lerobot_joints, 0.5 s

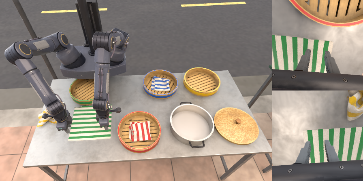R joints 4 62 11 83 136 -46 126, 537 -140 816, -1 0 -100, -100 -1 1, 32. L joints -22 66 -21 82 0 38 103, 536 92 817, 0 -1 -100, 100 1 0, 32. Torso joints 566. Base. Camera 1113 254 1796, -65 3 -76, 7 100 -2
{"right_j1.pos": 3.6, "right_j2.pos": 61.9, "right_j3.pos": 11.5, "right_j4.pos": 83.4, "right_j5.pos": 135.7, "right_j6.pos": -45.7, "right_j7.pos": 126.3, "right_grip.pos": 29, "left_j1.pos": -22.3, "left_j2.pos": 65.9, "left_j3.pos": -20.8, "left_j4.pos": 81.9, "left_j5.pos": -0.4, "left_j6.pos": 38.1, "left_j7.pos": 103.4, "left_grip.pos": 30, "t1.pos": 565.5, "forward.pos": 0.0, "left.pos": 0.0, "turn_left.pos": 0.0}

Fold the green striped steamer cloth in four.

{"right_j1.pos": 3.4, "right_j2.pos": 62.4, "right_j3.pos": 11.4, "right_j4.pos": 82.4, "right_j5.pos": 135.7, "right_j6.pos": -45.9, "right_j7.pos": 126.4, "right_grip.pos": 29, "left_j1.pos": -22.3, "left_j2.pos": 66.7, "left_j3.pos": -21.1, "left_j4.pos": 80.1, "left_j5.pos": -0.4, "left_j6.pos": 39.3, "left_j7.pos": 103.7, "left_grip.pos": 30, "t1.pos": 565.6, "forward.pos": -0.1, "left.pos": 0.1, "turn_left.pos": 0.0}
